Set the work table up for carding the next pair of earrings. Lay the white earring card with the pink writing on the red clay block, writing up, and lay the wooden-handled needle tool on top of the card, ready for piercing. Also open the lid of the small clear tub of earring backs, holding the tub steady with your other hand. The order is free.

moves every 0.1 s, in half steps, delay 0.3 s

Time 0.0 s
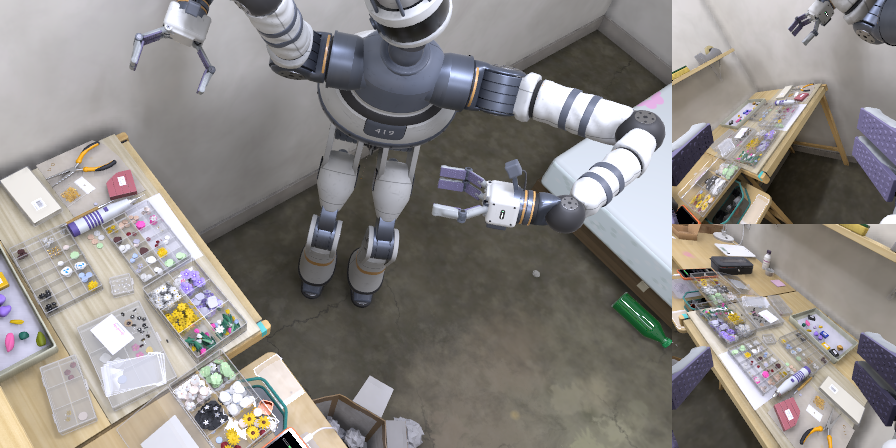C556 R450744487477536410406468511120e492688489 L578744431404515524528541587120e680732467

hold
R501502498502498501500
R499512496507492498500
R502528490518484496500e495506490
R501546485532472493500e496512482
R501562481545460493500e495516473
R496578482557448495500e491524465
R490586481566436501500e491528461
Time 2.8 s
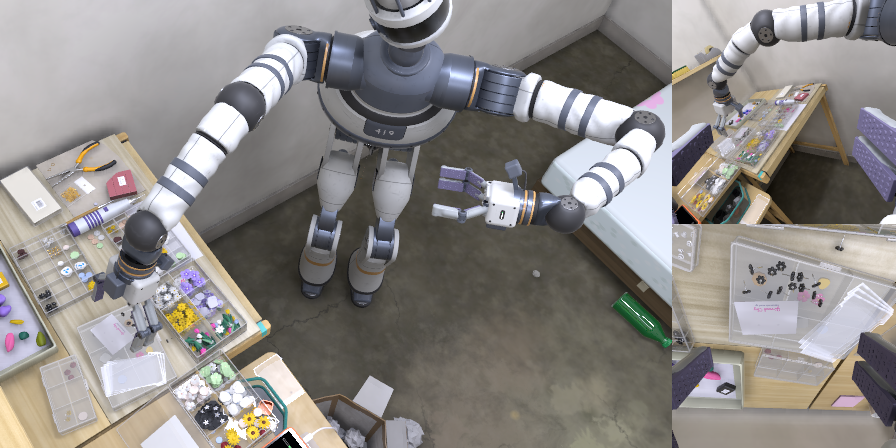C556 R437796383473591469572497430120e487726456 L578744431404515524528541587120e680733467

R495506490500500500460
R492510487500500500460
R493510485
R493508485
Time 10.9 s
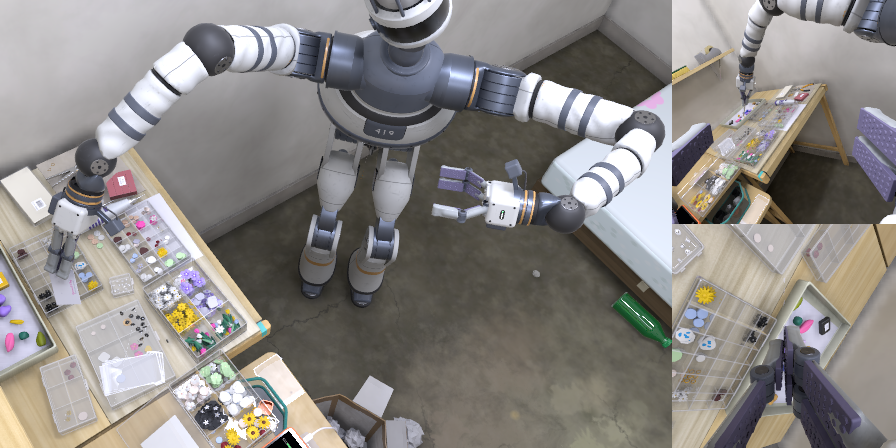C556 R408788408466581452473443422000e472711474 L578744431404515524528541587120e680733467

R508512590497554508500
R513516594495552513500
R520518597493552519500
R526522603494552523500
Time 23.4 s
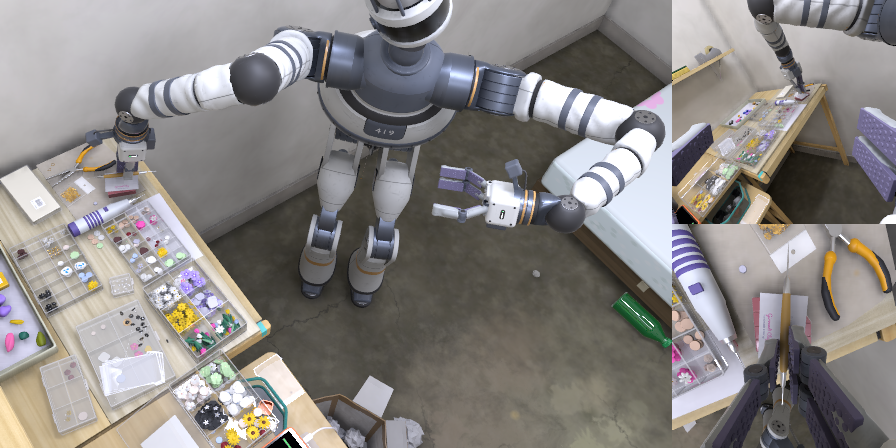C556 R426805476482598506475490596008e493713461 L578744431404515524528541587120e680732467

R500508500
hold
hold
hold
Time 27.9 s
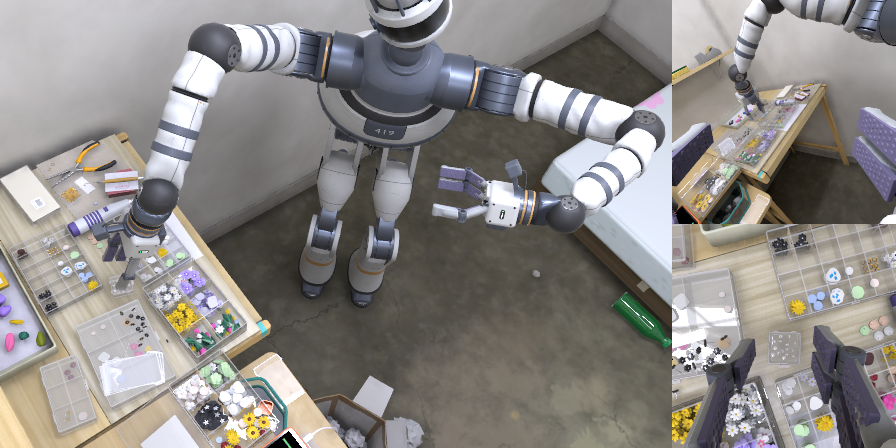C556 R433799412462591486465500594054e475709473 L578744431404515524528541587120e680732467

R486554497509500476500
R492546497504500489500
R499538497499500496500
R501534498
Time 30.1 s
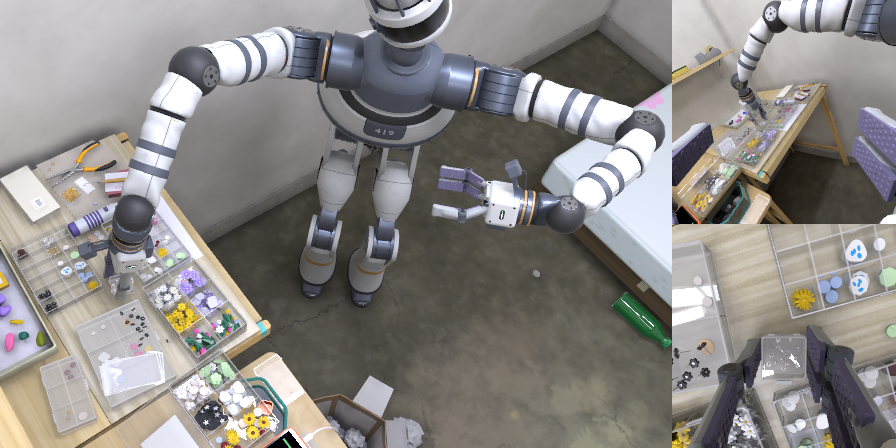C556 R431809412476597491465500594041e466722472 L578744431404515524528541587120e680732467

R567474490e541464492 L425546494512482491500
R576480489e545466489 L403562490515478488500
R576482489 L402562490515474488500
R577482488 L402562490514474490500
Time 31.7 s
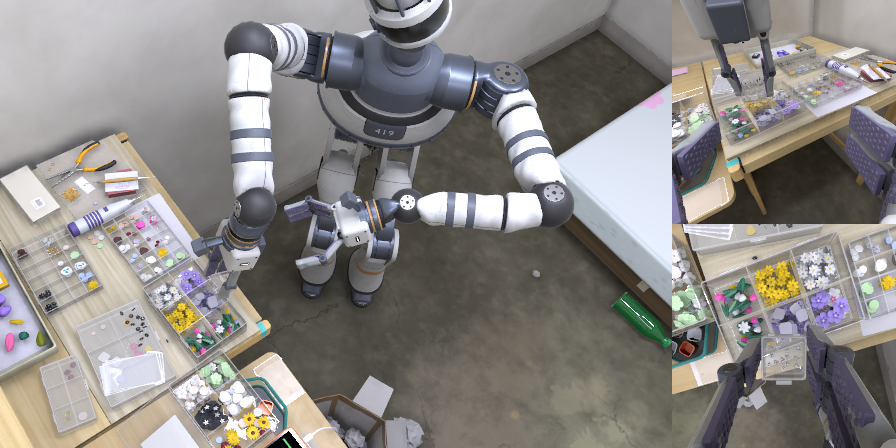C556 R484790404475596491465500594041e491703469 L513784425408532479480507598110e636752434

R498500499 L477514500e471516504
hold
hold
hold
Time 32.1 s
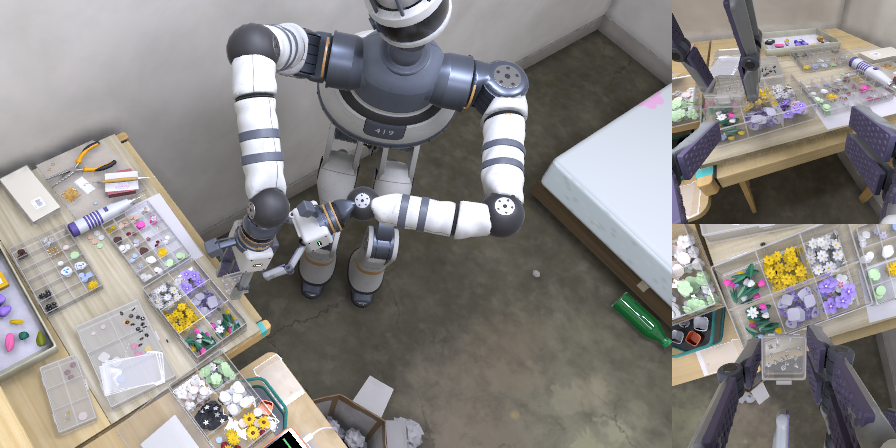C556 R488789404476597491465500594041e492703469 L498794424412535468465500594110e616763434

hold
hold
L501498498
hold
L499500497
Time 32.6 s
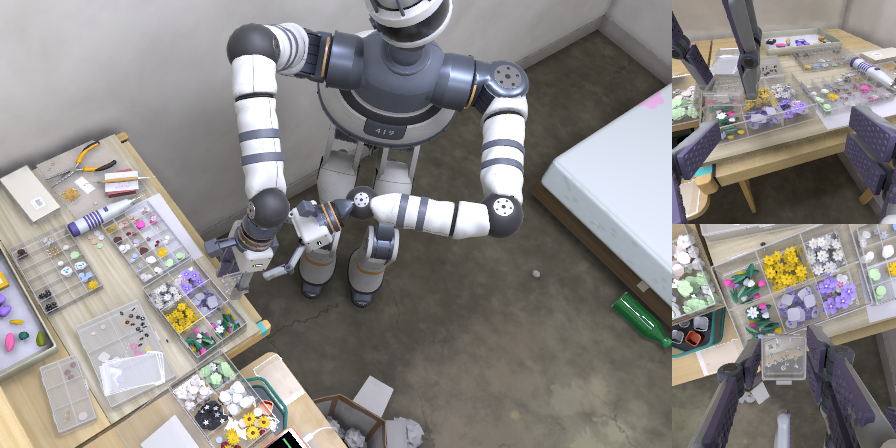C556 R488789404476597491465500594041e492703469 L498794424412534467465500594110e615764434

hold
hold
hold
L479504492
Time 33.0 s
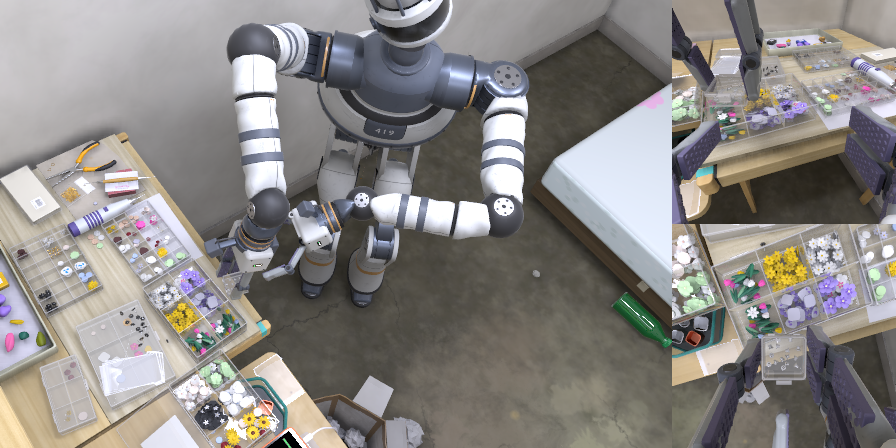C556 R488789404476597491465500594041e492703469 L498793424412534467465500594110e615764434

L461508486
L457506484
L470500489
L487490495
L496484499
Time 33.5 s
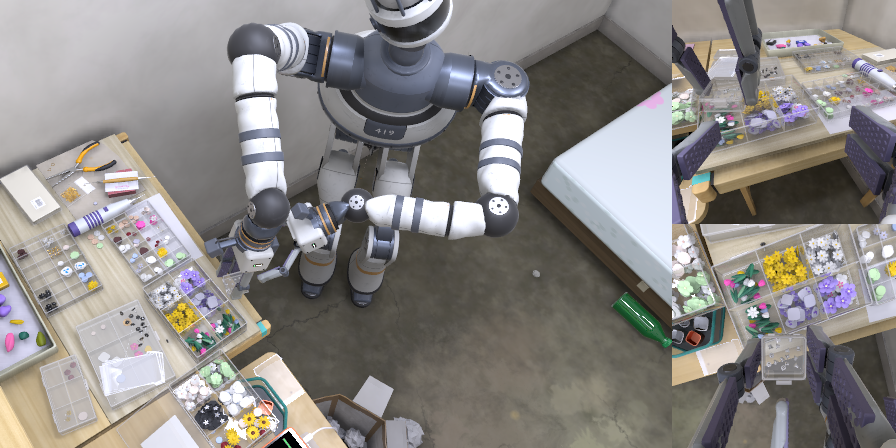C556 R488789404476597491465500594041e492703469 L494794422412534467465500594110e612764435

L496478499
L496476499
L492474497
L491474497499502502500
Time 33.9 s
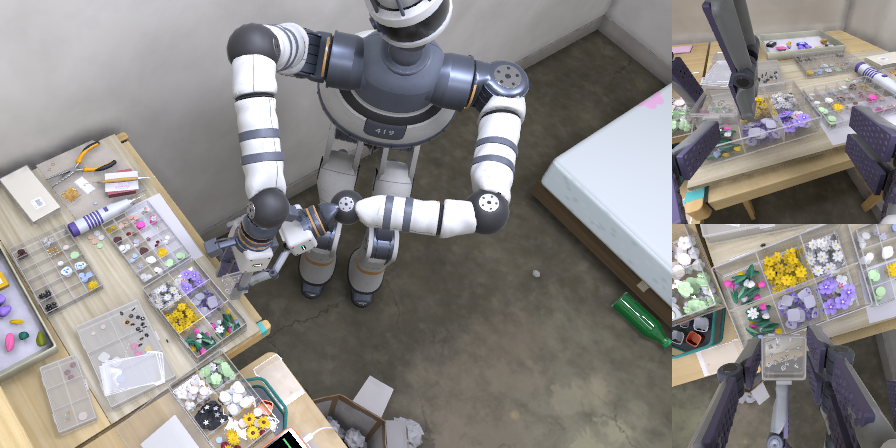C556 R488789404476597491465500594041e492703469 L491793421412535467465500594110e608763435

L486476497497502508500
L481476495495502515500
L476480491491502524500
L472484488489502530500
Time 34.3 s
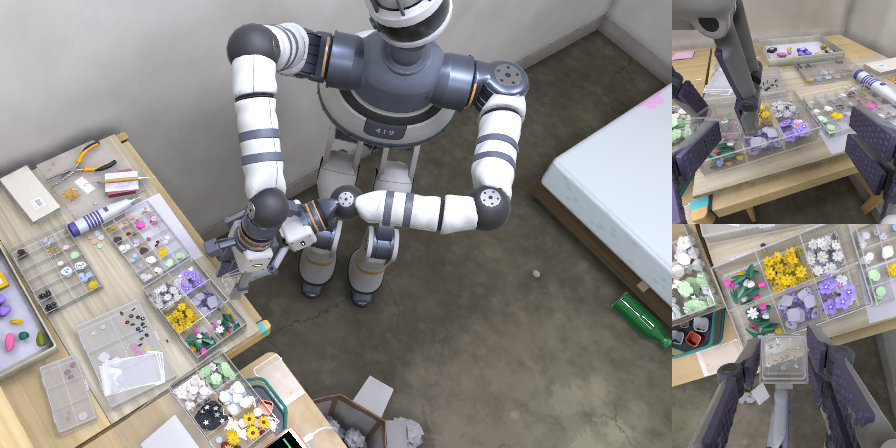C556 R488789404475597491465500594041e492703469 L490788420412534467465500594111e607759435

L469498485489502530500
L468506482490500526500
L469512485493500519500
L474512489496500511500
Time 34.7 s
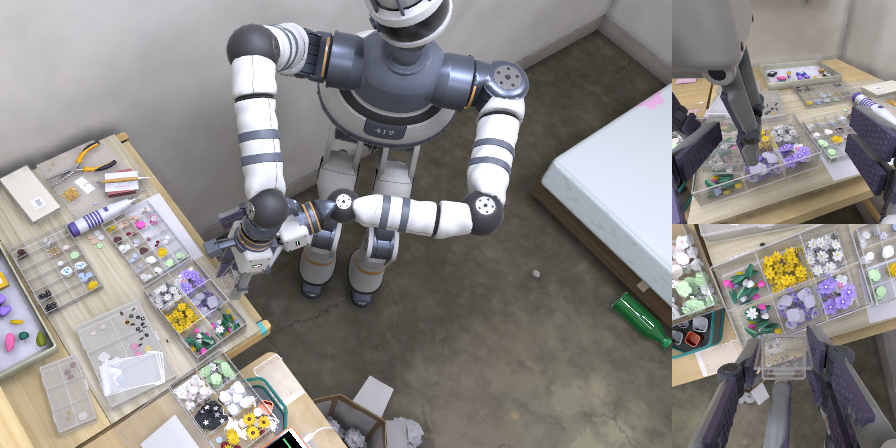C556 R488789404476597491465500594041e492703469 L486784419408520466465500594110e606768437

L476510489497500508500
L476510491
L483506494499498504500
hold
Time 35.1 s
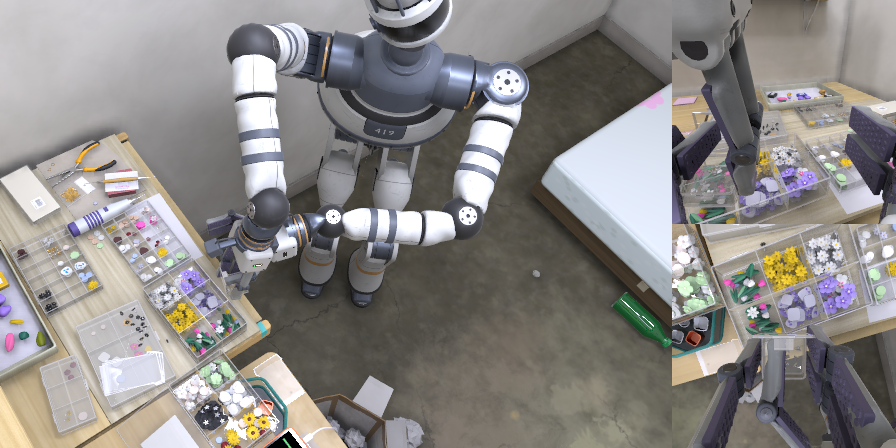C556 R488789404476597491465500594041e492703469 L480785416406506466465501594110e601781442

hold
hold
hold
hold
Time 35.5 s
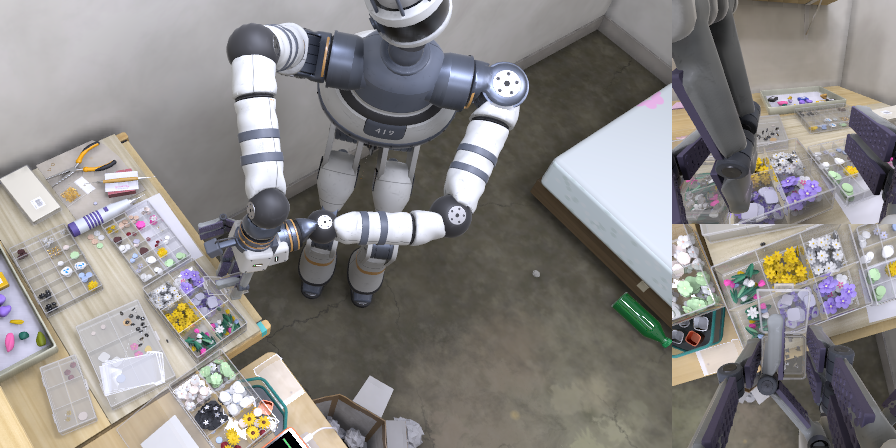C556 R488789404476597491465500594041e492703469 L476786414406503465465501594110e597784445

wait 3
L537498516501500496500
L573496529502500494500
L594492534505500491500
R496500501 L590488533506502489500
R466508505 L584482533508502479500
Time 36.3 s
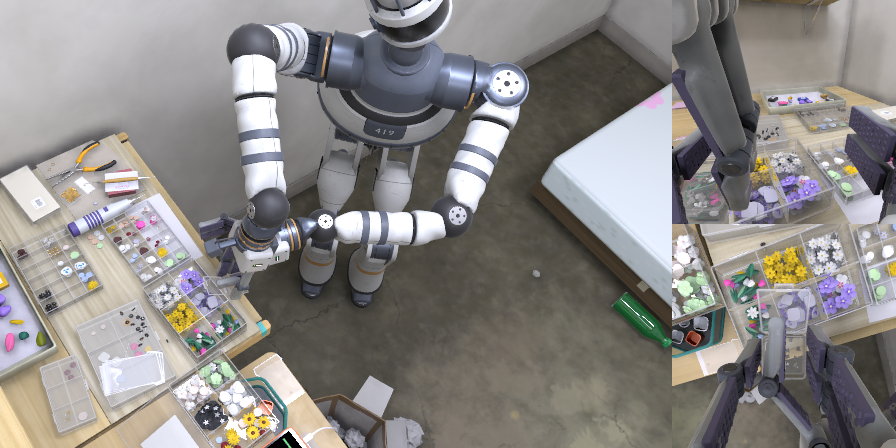C556 R488789404476597491465500594041e492703469 L478786415407504465465501594110e599784445

R435516508 L579478533511502470500
R417520512 L578474532513502464500
R412520513 L578474532513500464500
R412520513 L580472531514500462500
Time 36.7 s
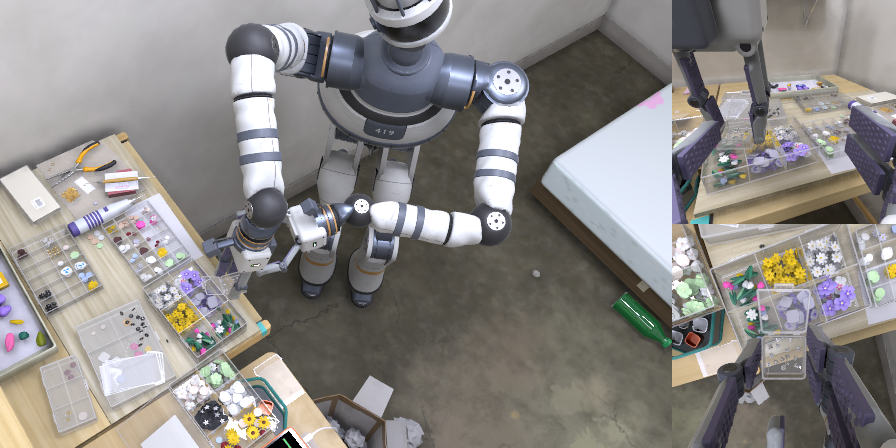C556 R486789404476597491465500594041e490704469 L496784422407513465465500594110e617777438

R412520513 L576474532513500464500e541362504
R410520512 L550482520509500476500e524402509
R412520513 Le509456505
R413522511
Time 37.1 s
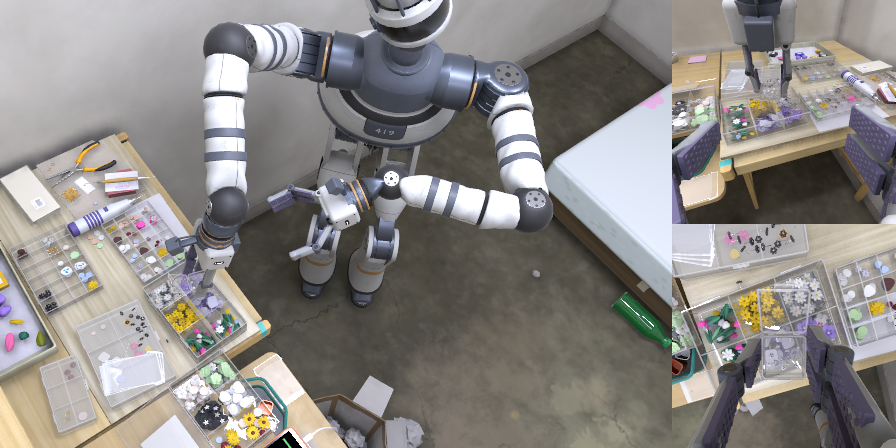C556 R469793406476597491465500594041e480707471 L512778429413536467465500594110e628753433

R412522513
R413518511 L500500500501500498500
R414522514
R426530511
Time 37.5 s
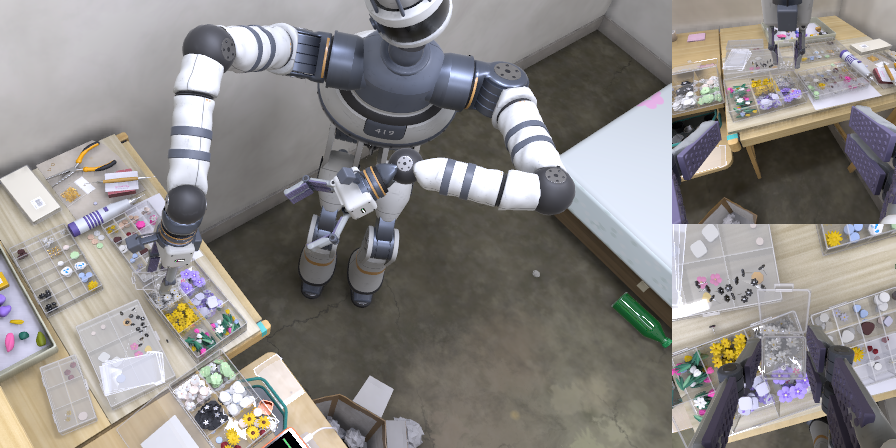C556 R451798409476597491465500594041e471712474 L518776431417546469465500594110e632741434

R442538507 L500500500
R467544503
R487548500
R501538498
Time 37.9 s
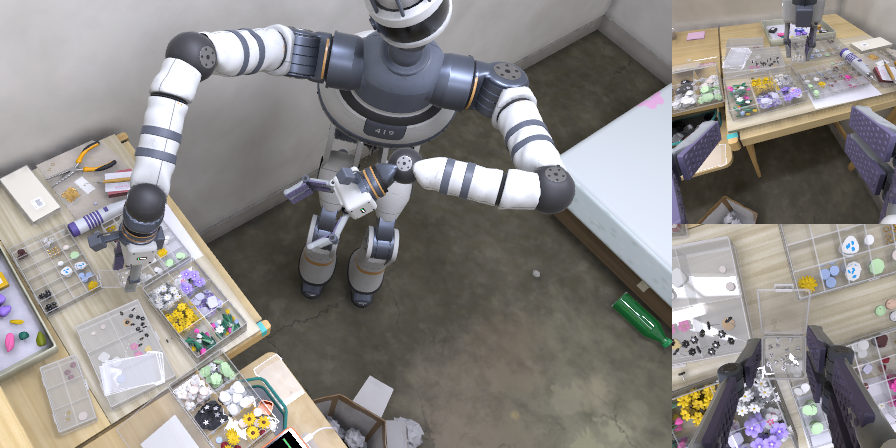C556 R435803411476597491465500594041e464719476 L518776431417547469465500594110e631740434

R503524499
hold
hold
R500500500
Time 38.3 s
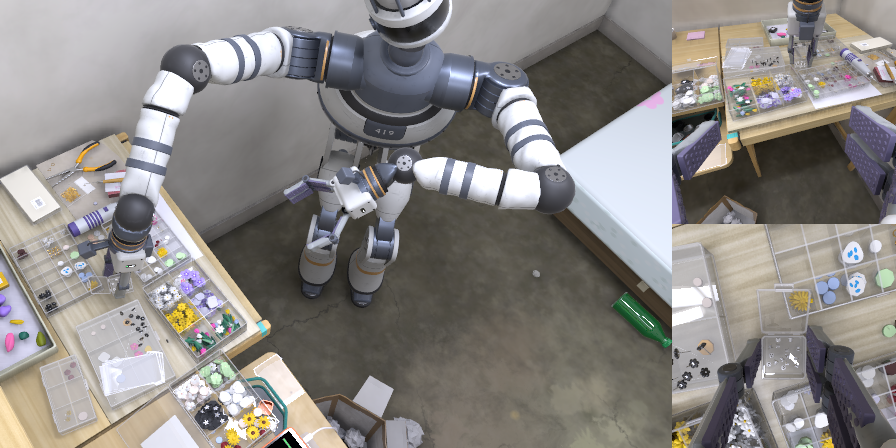C556 R430811412476597491465500594041e462724474 L518776431417547469465500594110e631740434

L500500500
hold
R500500500500500500512
hold
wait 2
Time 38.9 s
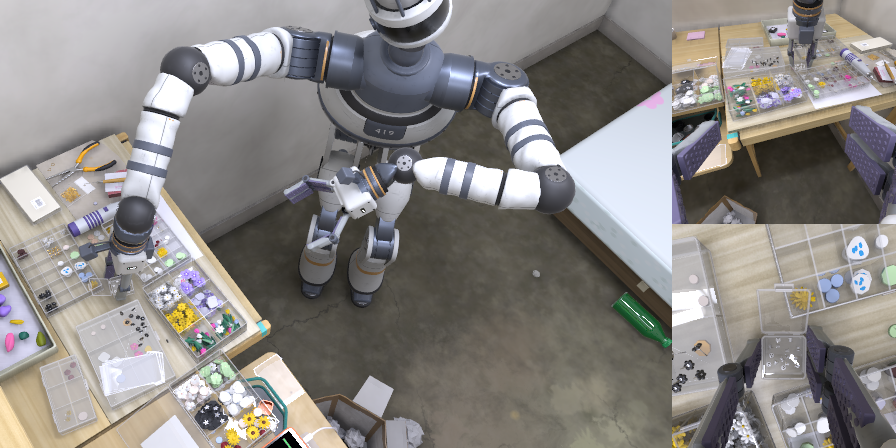C556 R431813412476597491465500594041e462725474 L518776431417547469465500594110e631740434

hold
hold
R500480500
R500442500e506470513
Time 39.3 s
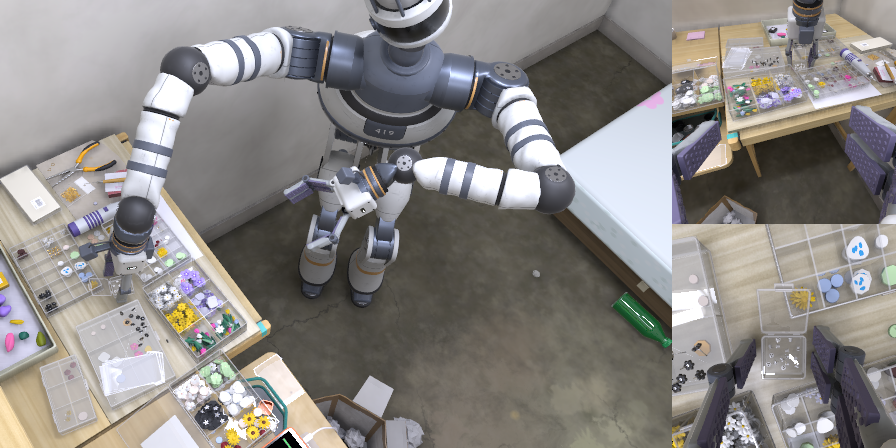C556 R431813412476597491465500594053e462725474 L518776431417547469465500594110e631740434

R502408501499500504537e509450522
R508396503497500509500e518438526
R512388502494500517500e530426530
R516388508494500523500e542422532
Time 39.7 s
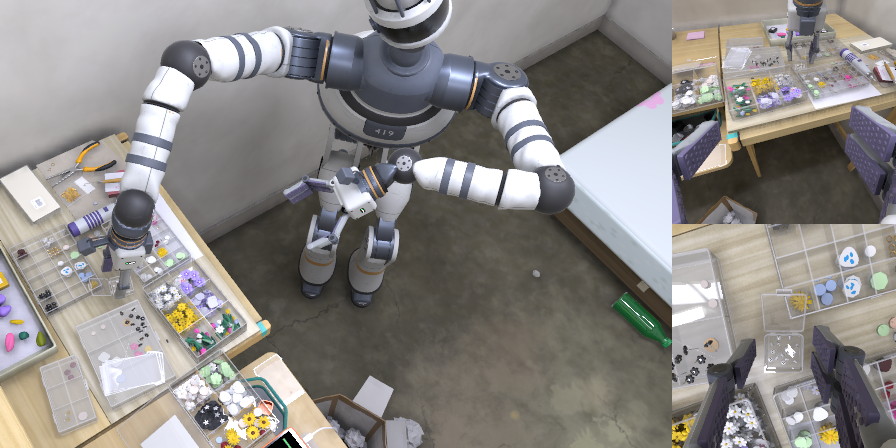C556 R430806412475596490465500594053e462722475 L518776431417547469465500594110e631740434

R515404505492500523500
R509448505
R502488501501502504500
hold
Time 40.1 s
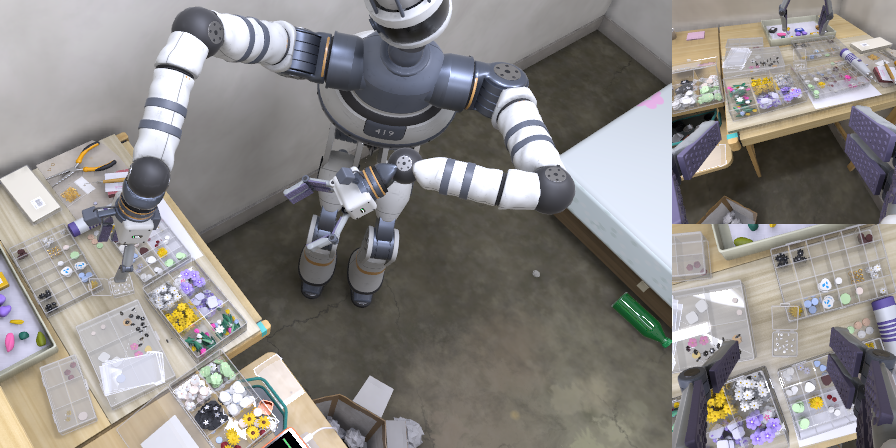C556 R433784413464592485464501593089e467708482 L518776431417547469465500594110e631740434

R500500500
hold
hold
hold
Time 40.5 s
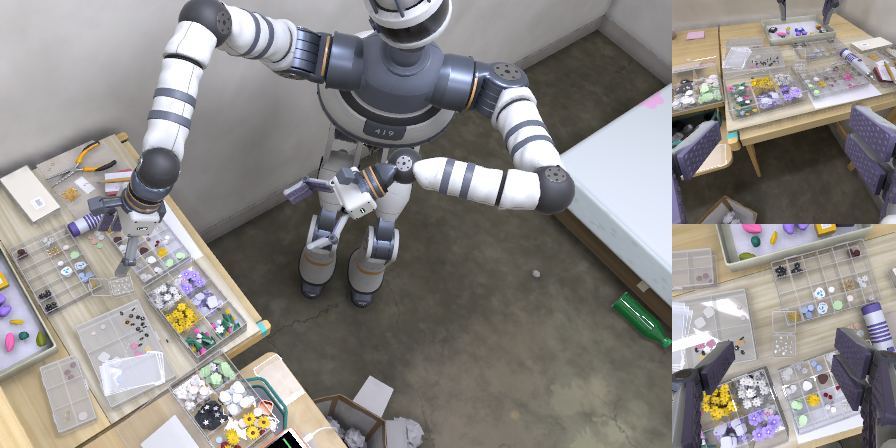C556 R434780413460591485465500594090e470704483 L518776431417547469465500594110e631740434

hold
hold
hold
hold
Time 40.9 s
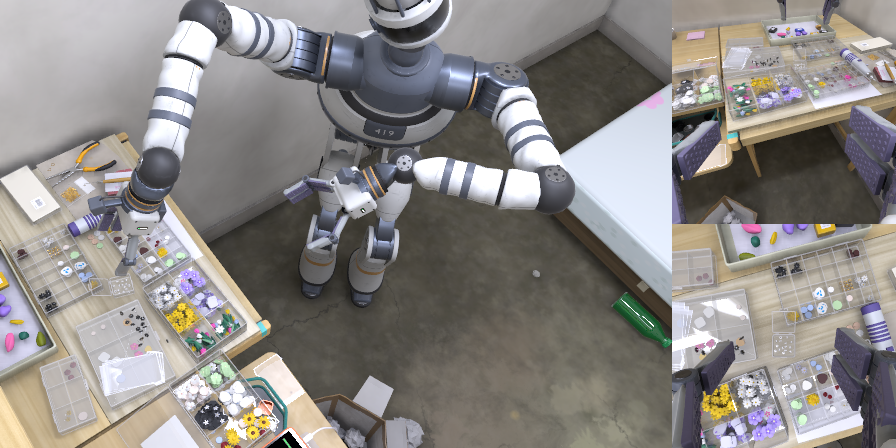C556 R434780413460591485465500594090e470704483 L518776431417547469465500594110e631740434

hold
hold
hold
hold
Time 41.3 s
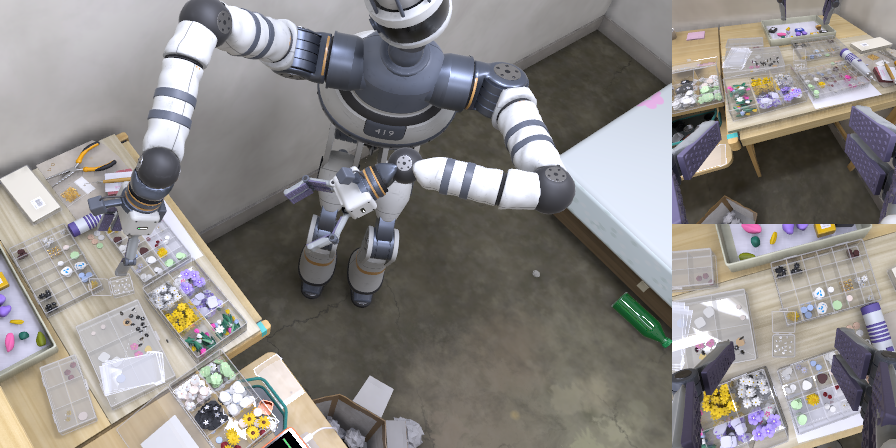C556 R434780413460591485465500594090e470704483 L518776431417547469465500594110e631740434

done
